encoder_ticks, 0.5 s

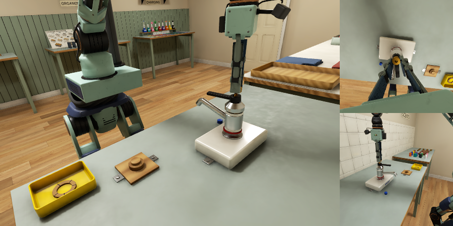R joints 7 41 37 76 -24 71 -172, 587 155 201, 0 0 -100, 39 -92 0, 24. Torso joints 384. Base. Camera 862 -307 374, -70 57 -44, 65 75 -6
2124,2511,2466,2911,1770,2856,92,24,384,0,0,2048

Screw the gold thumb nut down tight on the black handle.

2119,2515,2455,2918,1773,2842,129,15,384,0,0,2048
